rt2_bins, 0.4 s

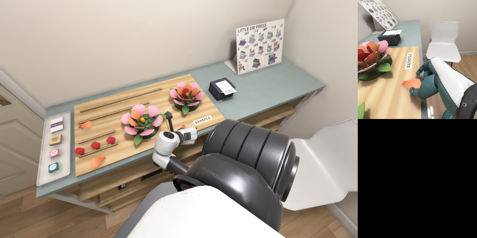R 256 -423 45, 45 -47 -76, -73 -69 0, 26, tips 15 18 124, 15 75 125, 6 44 74, -10 41 66, -22 39 60. Base. Head -53 53. Camera 34 -63 691, 36 -48 -80, -80 -60 0

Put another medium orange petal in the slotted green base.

0 128 128 118 129 130 128 187 128 128 128 128 128 128 128 128 128 128 128 128 128 128 128 128 128 128 128 128
